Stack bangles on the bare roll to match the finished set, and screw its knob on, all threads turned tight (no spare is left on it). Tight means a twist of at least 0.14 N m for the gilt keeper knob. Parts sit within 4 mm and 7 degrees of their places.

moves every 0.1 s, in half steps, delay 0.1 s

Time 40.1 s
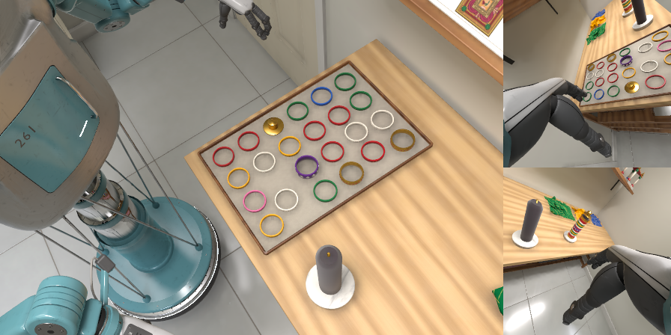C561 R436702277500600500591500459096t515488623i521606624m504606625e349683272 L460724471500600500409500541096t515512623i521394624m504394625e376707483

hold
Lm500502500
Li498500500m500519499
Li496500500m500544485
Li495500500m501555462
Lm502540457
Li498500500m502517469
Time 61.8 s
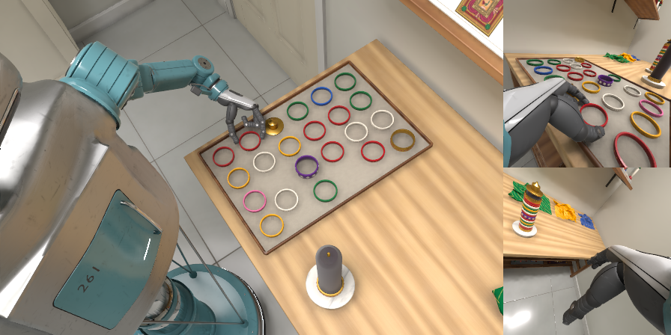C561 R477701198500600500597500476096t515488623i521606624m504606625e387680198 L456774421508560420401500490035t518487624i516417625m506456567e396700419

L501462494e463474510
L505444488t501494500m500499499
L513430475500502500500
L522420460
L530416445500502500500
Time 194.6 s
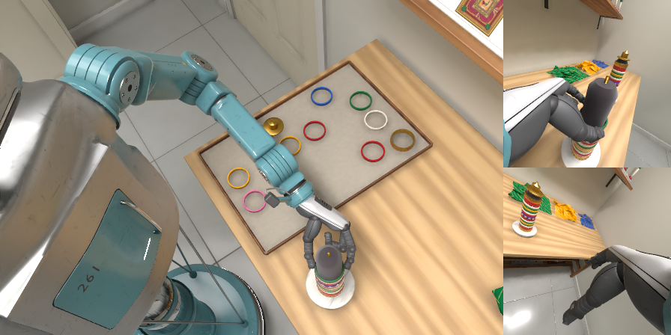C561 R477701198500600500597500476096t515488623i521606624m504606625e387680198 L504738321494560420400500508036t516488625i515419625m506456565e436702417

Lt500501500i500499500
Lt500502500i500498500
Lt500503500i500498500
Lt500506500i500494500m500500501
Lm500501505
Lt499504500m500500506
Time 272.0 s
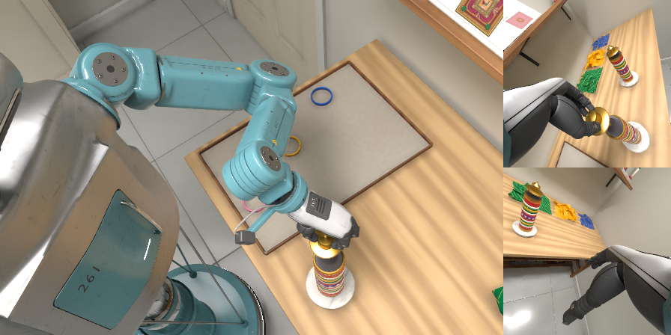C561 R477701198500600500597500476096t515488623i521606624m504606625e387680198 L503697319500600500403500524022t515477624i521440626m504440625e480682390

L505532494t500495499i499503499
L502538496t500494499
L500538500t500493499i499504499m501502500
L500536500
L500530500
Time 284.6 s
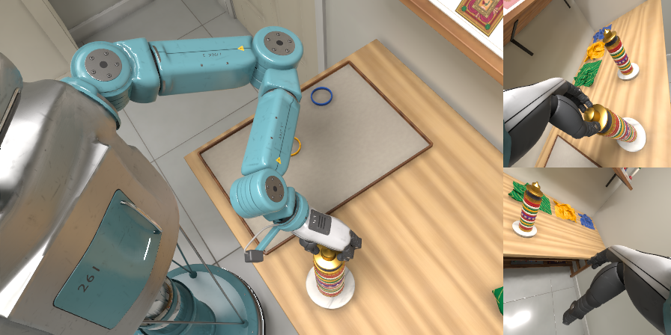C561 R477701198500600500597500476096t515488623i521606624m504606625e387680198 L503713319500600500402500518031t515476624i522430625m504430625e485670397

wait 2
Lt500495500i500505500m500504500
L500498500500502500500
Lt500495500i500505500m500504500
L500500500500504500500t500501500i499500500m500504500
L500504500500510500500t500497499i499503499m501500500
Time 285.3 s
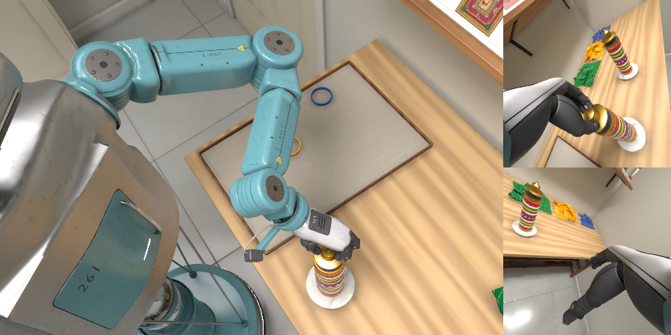C561 R477701198500600500597500476096t515488623i521606624m504606625e387680198 L503713319500600500402500519024t515473625i522434626m504434625e484670397

L500508502500518500500t501488497i499508498m501502499
L500510502500526500500t502480494i500513496m500504498
L500512500500538500500t502477493i500515496m500506498
L500512500500564500500t502477492i499516495m500506498
L500512502500590502500i499515495
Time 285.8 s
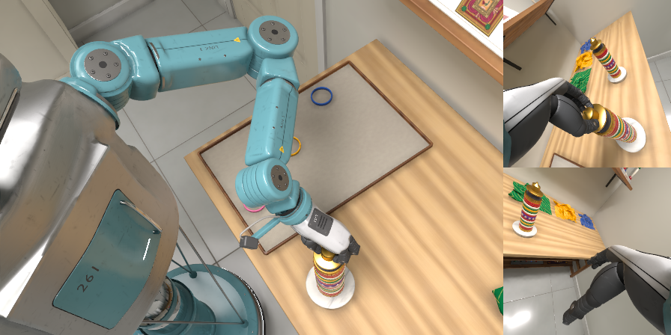C561 R477701198500600500597500476096t515488623i521606624m504606625e387680198 L503714319500600500409500542020t515471624i521436625m504436624e483668402

L500512502500602502500i499514495m500505498
L500512502502602502500t502479493e495458532
L500512502500598500500t502480494i499513496m500504499e505460509
L502512500500592500500t502481494e509480495
L502510500500590500500i500512496e514498477
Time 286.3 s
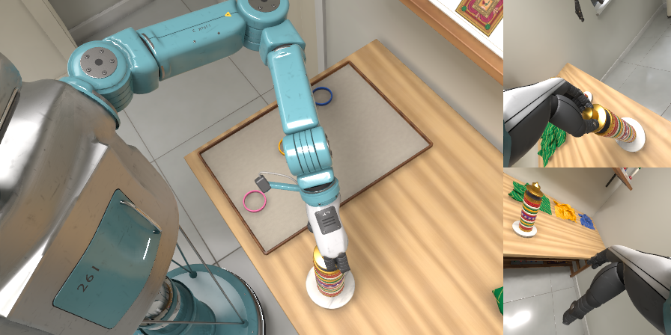C561 R477701198500600500597500476096t515488623i521606624m504606625e387680198 L503714319500600500475500597020t515471624i521435625m504436624e481659413

L502512500500590500500t501482494
L502512498500594502500
L500510498502600502500t501482495i499512497
L500510498500604500500t501481494
L500510498500608500500i499513496
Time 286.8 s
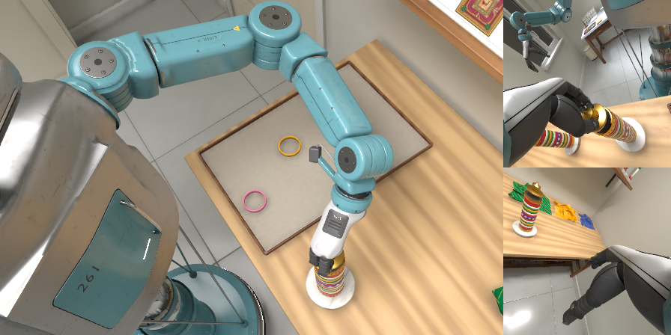C561 R477701198500600500597500476096t515488623i521606624m504606625e387680198 L503714320500600500555500583020t515471624i521436625m504436624e486660402

L500510498500608500500i499512496e524500398
L498512498502608500500e520486395
L498510498502594500500e513484411
L498510498502556500500
L498510498500522500500
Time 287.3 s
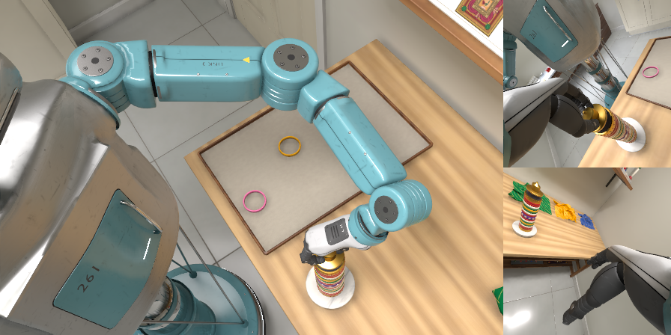C561 R477701198500600500597500476096t515488623i521606624m504606625e387680198 L503714320500600500599500511020t516471624i521436625m504436624e492658378

hold
hold
L498506498t500483495i499511497m501503499
L498502498t500492498i500505499m500501499
L498498498500498500500t500501500i500499500m499500500
L498494498500496500500m500499500
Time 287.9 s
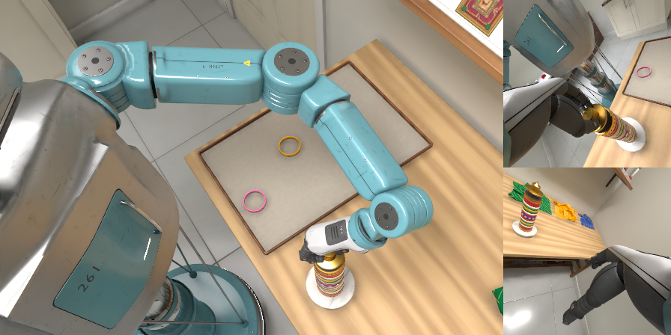C561 R477701198500600500597500476096t515488623i521606624m504606625e387680198 L503714320500600500600500507021t516472624i521435625m504436624e492658376

L498496498500490500500t500501500i500499500m500498500
L498496500500480500500t500501500i500498500m500497500
L500500500500446500500t500502500i500497500m500497500
L500500500500410500500i500498500
L500500502500392502500e482500599
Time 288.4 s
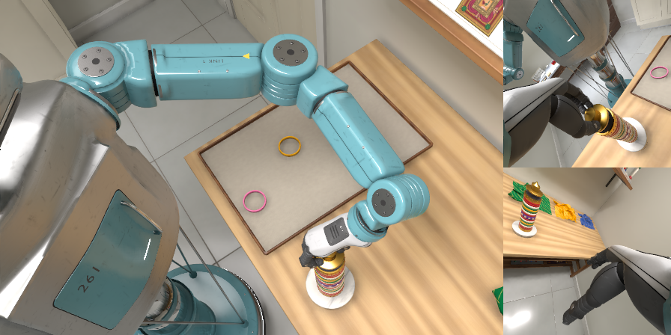C561 R477701198500600500597500476096t515488623i521606624m504606625e387680198 L503713319501600500594499535028t516475624i521432625m504433624e491659381

L500500502500388502500t500501500m500498500
L500500500500388500500i500499500m500498501
L500500500498390500500
L500500500498398500500
L500500502498408500500e479480546
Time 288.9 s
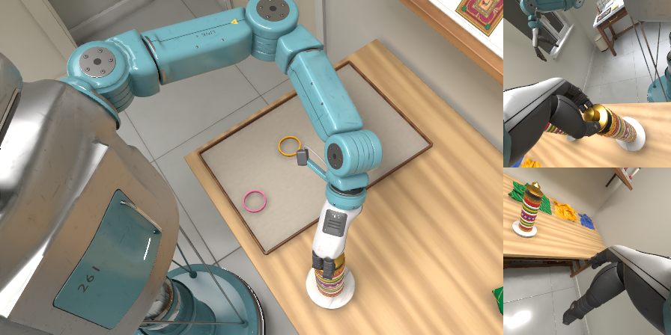C561 R477701198500600500597500476096t515488623i521606624m504606625e387680198 L503713319500600501522499597031t516476624i521430625m504430625e485658405

L498498500500414500500e485492531
L496500498500414502500e484526517
L498500498498410500500e486554503
L502500500498400500500
L504500500500392500500
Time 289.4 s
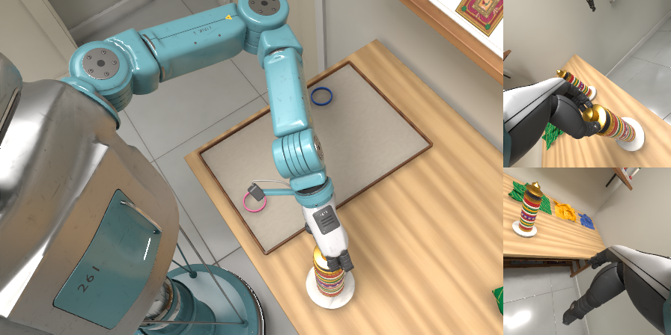C561 R477701198500600500597500476096t515488623i521606624m504606625e387680198 L503714320499600501438499578031t516476624i521430625m504430625e480663411

L504498498500388498500
L502500498500392498500
L502498498500428498500e518518437
L502500500502470498500
hold
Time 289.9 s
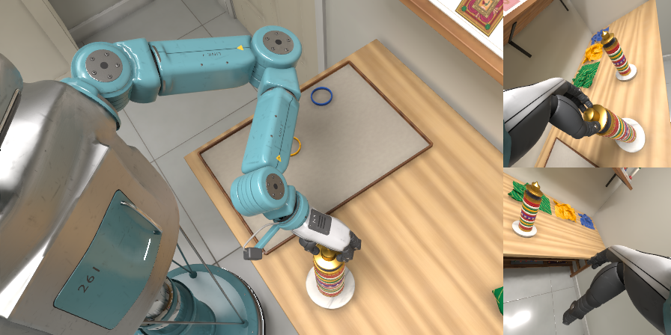C561 R477701198500600500597500476096t515488623i521606624m504606625e387680198 L503713319500600499402500519031t516476624i521430625m504430625e484670398

hold
hold
L498500500t500496500i500504500m500505500
L498500500500502502500
Lt500496500i500504500m500505500
L500502500500504500500t499497500i499500500m500504500
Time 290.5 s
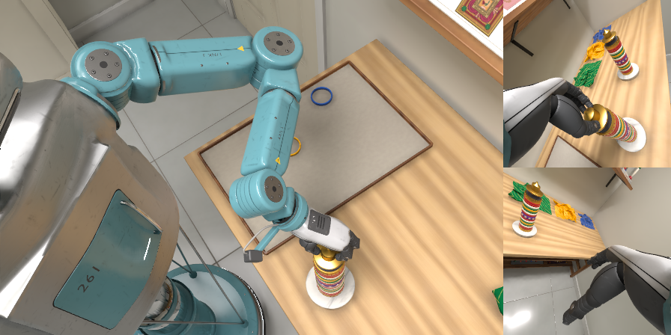C561 R477701198500600500597500476096t515488623i521606624m504606625e387680198 L503713319500600500402500518025t516473624i521433625m504434625e484670397

L500504500500510500500t499501500i500501500m501501500
L500508502500516500500t500491498i500507499m501503499
L500512502500526500500t502482494i500513496m501506497
L500512500500540500500t501484496i499510497m500505498
L498512500500566502500t501484495i499510497
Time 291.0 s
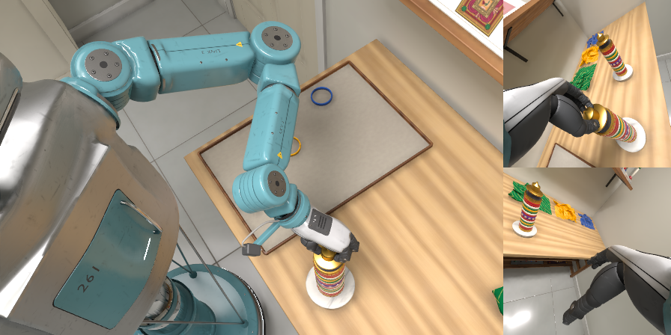C561 R477701198500600500597500476096t515488623i521606624m504606625e387680198 L503714319500600500405500530021t516472624i522435625m504436625e483669401

L498512500500590502500t501482494i499511496m500505498
L498512502500602502500t502480494i499512496m500506498
L498512502502602500500e495460532
L500512500500596500500t502480493i500513496e505462509
L500510500500592502500i500513496e509480495
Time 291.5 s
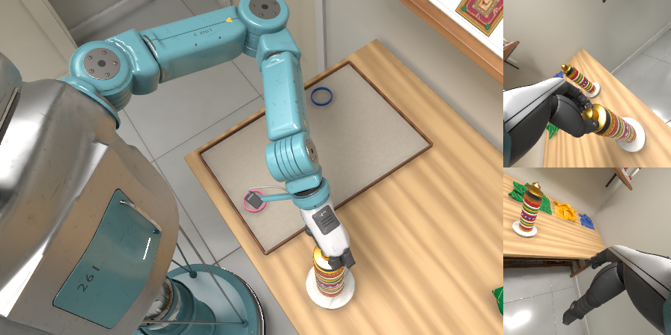C561 R477701198500600500597500476096t515488623i521606624m504606625e387680198 L503714319500600500451500587020t515471624i521435625m503437625e480661412

L500510500500590502500
L500510500500592500500
L500510500500594500500
L500510500500600500500
L500510498500604500500
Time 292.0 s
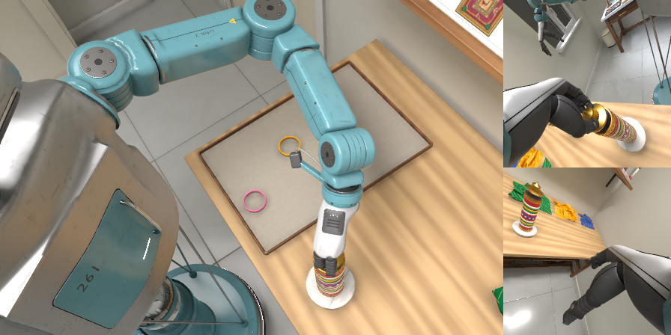C561 R477701198500600500597500476096t515488623i521606624m504606625e387680198 L503714320500600500531500595020t516471623i521435625m504437625e484660406

L498510498502606500500e530504404
L498510498502608500500e526498398
L498510498502608500500t502481494i499512496m501505498e520490395
L498510500502596500500e513488409
L498510500502558500500
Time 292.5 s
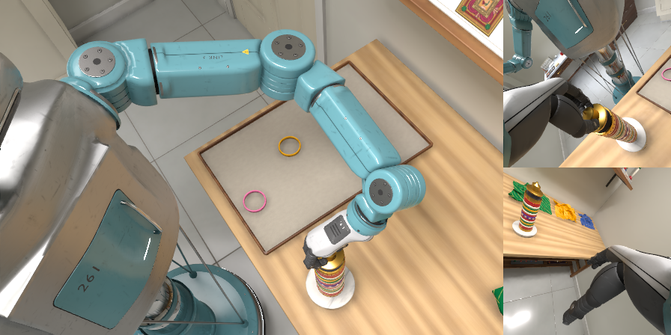C561 R477701198500600500597500476096t515488623i521606624m504606625e387680198 L503714319500600499595500531020t516471623i521436625m504437624e491660383

Lt500480494
hold
L498510500500500500500
Lt500481495i500511497m500504499
L498506500t500491498i500505499m500502500
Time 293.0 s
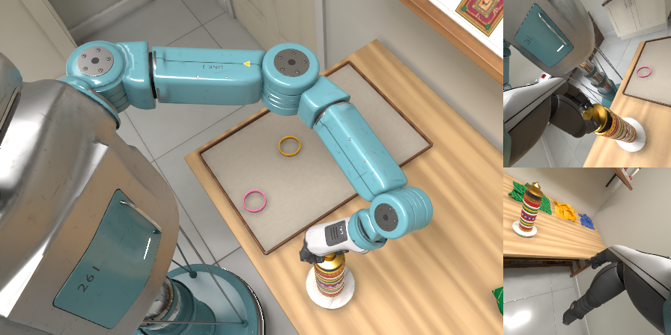C561 R477701198500600500597500476096t515488623i521606624m504606625e387680198 L503714319500600500600500507020t517471623i521436624m504438624e492658376

L498502500t500501500i499500500m500499500
L498498500i499499500
L498496500500498500500t500501500i500498500m500498500
L500494500500492500500t500501500i500498500m500498500
L500496500500486500500t500501500i500498500m500498500
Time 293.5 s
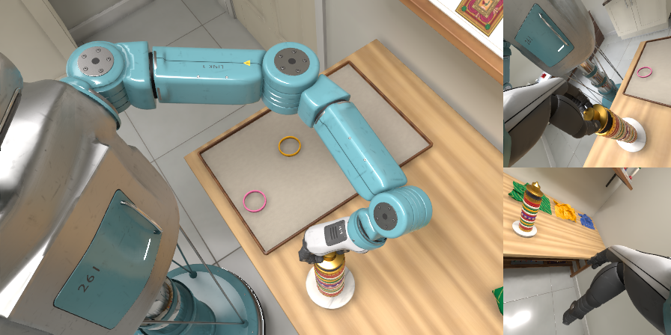C561 R477701198500600500597500476096t515488623i521606624m504606625e387680198 L503714319500600500600500508025t516474624i521434625m504436625e492658376

L500498500500456500500i500499500m500498500
L500500500500418500500
L500500502500396500500e482502599
L500500502500390500500
L500500500500388500500m500498500
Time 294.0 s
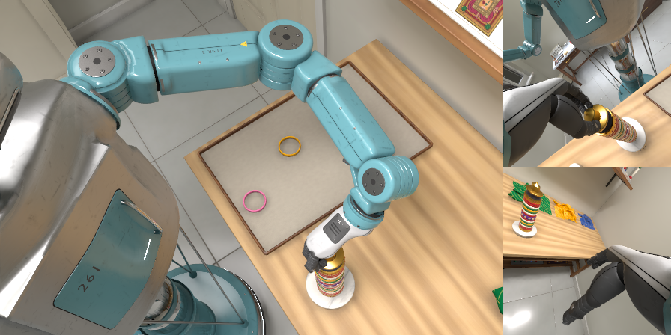C561 R477701198500600500597500476096t515488623i521606624m504606625e387680198 L503713319501600501577499564027t516475624i521432625m504433625e490659390

L500500500498388502500t499501500i500499500m500497500e469486589
L500500500498396500500i500498500
L500500500498406500500
L498500500498412500500
L498500500498412500500m500499501e484516521
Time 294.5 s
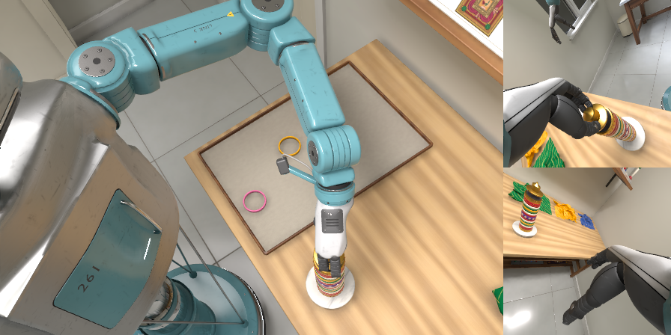C561 R477701198500600500597500476096t515488623i521606624m504606625e387680198 L503714320500600501495499600030t516476624i521430625m504430625e483656410

L498500500500412500500
L500500500500406500500
L502498498498398500500
L504498496498392500500
L504500498500390498500
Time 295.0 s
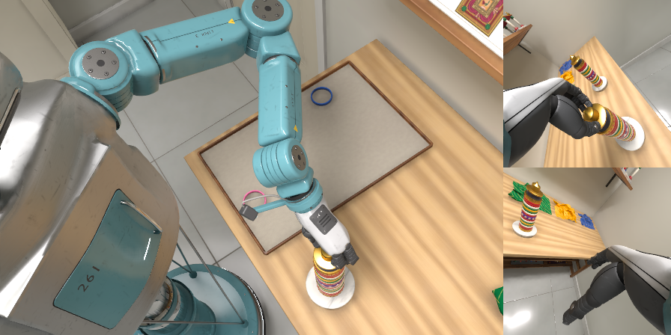C561 R477701198500600500597500476096t515488623i521606624m504606625e387680198 L503713319499600500416499555031t516476624i521430625m504429626e483663407

L502500498500412498500
L500500500500454498500
hold
hold
hold
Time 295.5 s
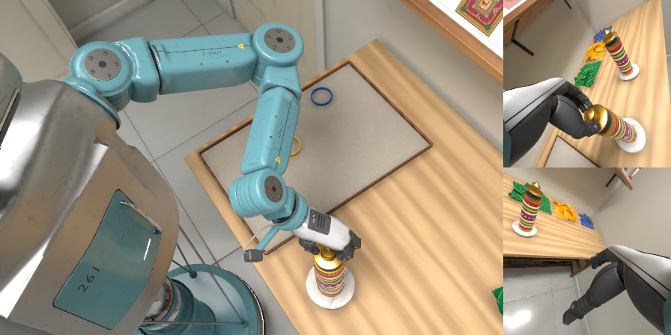C561 R477701198500600500597500476096t515488623i521606624m504606625e387680198 L503713319500600499402500518031t516476624i521430625m504429626e485668398

Lt500499501i500501501m500504500
L500502498500502502500t500496501i500503501m500506500
Li500504500m500506499
L500500500500504500500t499494500i500506500m500505500
L500504500500510500500t500495499i500504499m500502499
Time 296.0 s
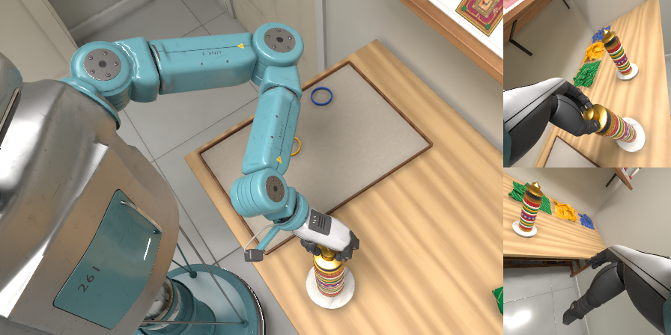C561 R477701198500600500597500476096t515488623i521606624m504606625e387680198 L503713319500600500402500519023t516473625i521434626m504435626e485668398

L500508500500518500500t501487496i500508497m500504498
L500512502500526500500t501481494i499511496m500506497
L500512502500538500500t501483495i499510497m500505498
L500512500502566500500t501483495
L500512500502590500500t501482494i500511497
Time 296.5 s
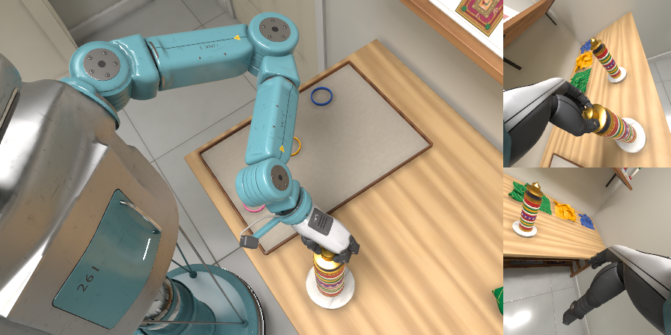C561 R477701198500600500597500476096t515488623i521606624m504606625e387680198 L503714319500600500409500542020t516471624i521435625m503437624e483667403

L500512502500598502500
L500512502500596502500e493460531
L500512500500592502500e503462512
L500512500500588500500m501505499
L500512500500586500500
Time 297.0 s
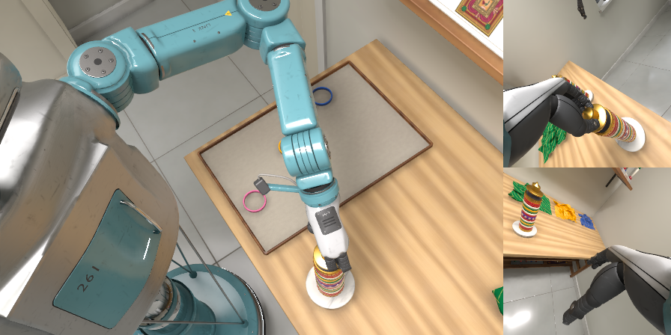C561 R477701198500600500597500476096t515488623i521606624m504606625e387680198 L503714319500600500471499596020t516471624i521436625m503437624e481657412

L500512500500586500500t500481494
L500512500500588502500
L500512500500596502500
L500512498500602502500
L500512498500606500500
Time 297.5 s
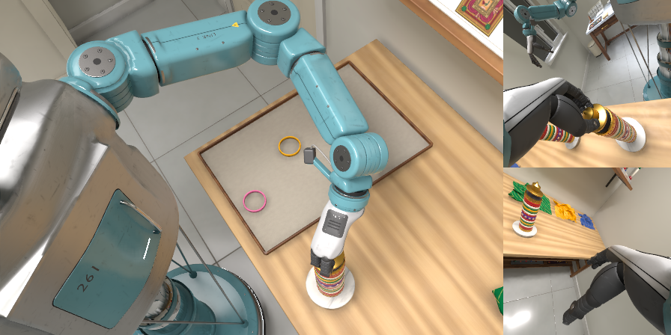C561 R477701198500600500597500476096t515488623i521606624m504606625e387680198 L503714320500600500549500587020t516471624i521435625m504437625e485658404

L498512498500608500500e526502400
L498512498500608500500t499482495e522492398
L498512498502604500500e516488399
L498510498502574500500
hold
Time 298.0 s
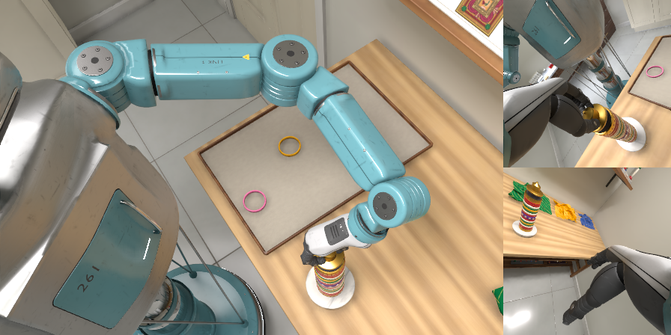C561 R477701198500600500597500476096t515488623i521606624m504606625e387680198 L503714319500600500599500510020t517471624i521435625m504437625e492657377

hold
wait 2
L498506498t499490497i499506498m500503499
L498502500t500498500i500501500m500501500
L498498498t500501500i500499500m500499500
L498496498500498500500t500501500i500498500m500498500
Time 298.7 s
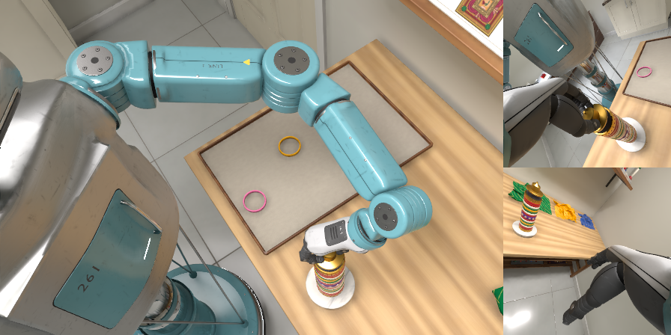C561 R477701198500600500597500476096t515488623i521606624m504606625e387680198 L503714319500600500600500507022t516473624i521435625m504437625e492657376

L500496498500492500500t500501500i500498500m500497500
L500498500500480502500t500501500i500497500m500497500
L500500502500448500500t500502500m500497500
L500500502500418500500i500499500e490502577
L500500502500402500500m500498500
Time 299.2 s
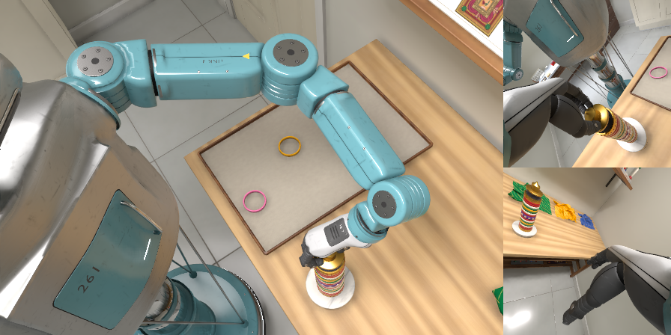C561 R477701198500600500597500476096t515488623i521606624m504606625e387680198 L503714319500600500594500533028t517476624i521431625m504433625e492658381

L500500500500400500500t499501500i500499500m500498500
L500500500500400500500m500498500e475492590
L500500500498400500500
L500500500498402500500
L498500500498406502500
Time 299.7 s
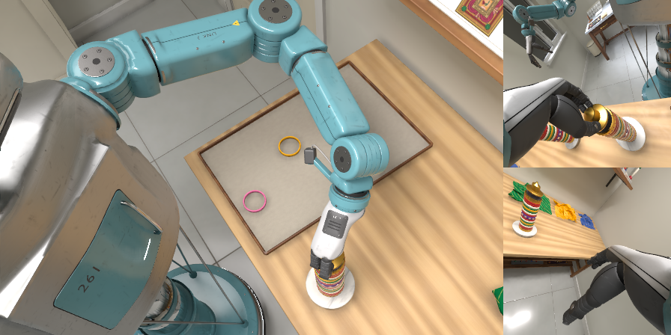C561 R477701198500600500597500476096t515488623i521606624m504606625e387680198 L503714319501600501533499594031t516477624i521430625m504430625e486656403

L498500500498412502500i500499500
L498500500498416500500e484508525
L500500500500414500500e483542514
L500500500500406500500
L502500500500400500500
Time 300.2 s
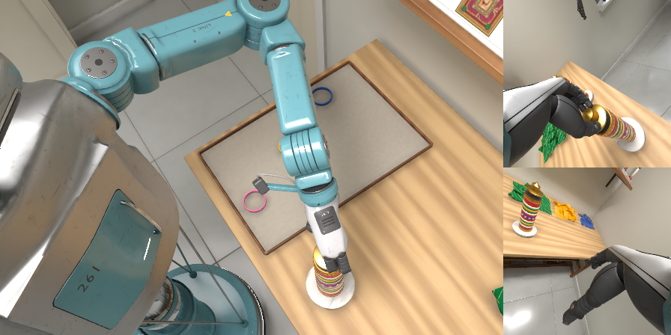C561 R477701198500600500597500476096t515488623i521606624m504606625e387680198 L503714320499600501456499590032t516477624i521430625m504430625e481658413

L504498498498398498500
L504498498498416498500
L502498498500454500500
hold
L500502502502498500500
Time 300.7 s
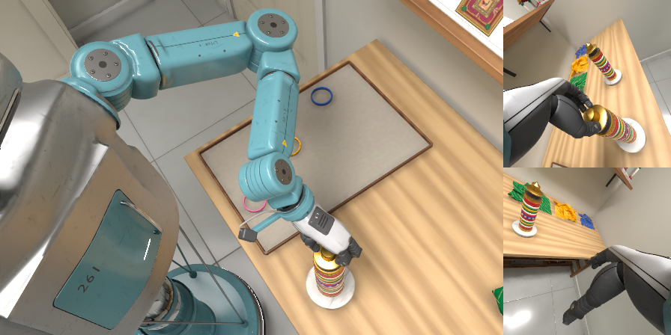C561 R477701198500600500597500476096t515488623i521606624m504606625e387680198 L503713319500600500410500544032t516477624i521429625m504430625e483666405

hold
Lt499498500i500501500m500502500
Lt499495500i500504500m500504500
L502502500500502500500m500504500
Lt500495500i500504500m500504500
L500502502500504500500t501500500i500504500m500504500
